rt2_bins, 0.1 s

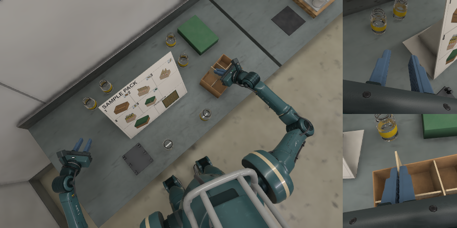R 538 -388 133, 72 25 -64, 34 -94 2, 2. L 526 348 207, 66 -46 -59, -57 -82 1, 30. Base. Camera 270 49 1121, 18 -11 -98, -50 -87 0

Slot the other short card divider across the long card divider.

0 128 128 128 128 128 128 255 128 128 128 128 128 128 185 128 128 128
